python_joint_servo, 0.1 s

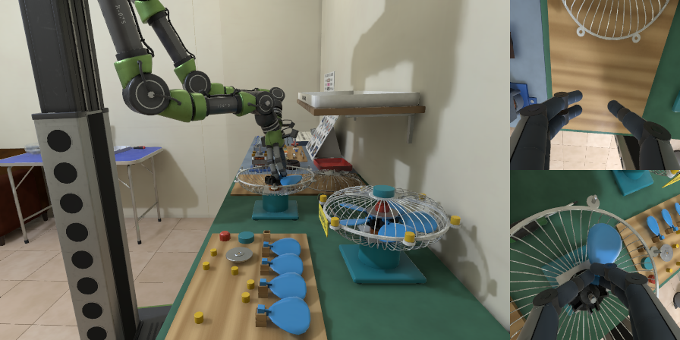R joints -25 5 85 0 -62 140, 516 -79 141, 10 -41 -91, -53 -80 30, 0, tips 0 -9 144, 12 2 144, -12 11 147. L joints 13 20 65 37 -101 69, 557 266 143, 0 0 -100, -18 -98 1, 36, tips 0 27 146, 12 -26 146, -12 -26 147. Torso joints 831. Base. Camera 335 -1019 407, 10 96 -25, 99 -11 -3
right.servo_j([-0.440, 0.086, 1.488, 0.002, -1.089, 2.442])
right.gripper.move(0.000)
right.move_thumb(0.000, -0.009, 0.144)
right.move_index(0.012, 0.002, 0.144)
right.move_middle(-0.012, 0.011, 0.147)
left.servo_j([0.232, 0.348, 1.138, 0.648, -1.764, 1.199])
left.gripper.move(0.036)
left.move_thumb(0.000, 0.027, 0.146)
left.move_index(0.012, -0.026, 0.146)
left.move_middle(-0.012, -0.026, 0.147)
torso.move(0.831)
base.move(0.000, 0.000, 0.000)

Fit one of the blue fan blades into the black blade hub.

right.servo_j([-0.425, 0.070, 1.506, 0.109, -1.103, 2.209])
right.move_thumb(0.000, -0.003, 0.141)
right.move_index(0.012, 0.001, 0.144)
right.move_middle(-0.012, -0.002, 0.142)
left.servo_j([0.232, 0.348, 1.139, 0.648, -1.765, 1.199])
left.gripper.move(0.035)
left.move_index(0.012, -0.025, 0.146)
left.move_middle(-0.012, -0.025, 0.147)
